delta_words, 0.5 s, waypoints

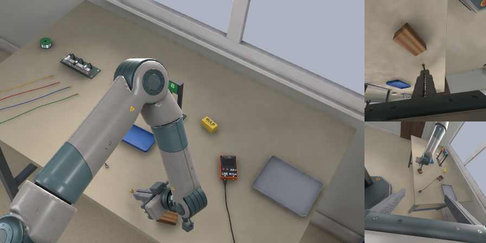R 314 921 301, -36 66 66, 71 -26 65, 128. L -58 1214 690, -53 71 46, -65 0 -76, 4. Camera 1257, 5 78 63, 100 -6 0

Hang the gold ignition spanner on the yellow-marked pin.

R right 1 down 1 L left 11 up 60 away 52 tipaway 8 ccw 19 tipright 23 close 4
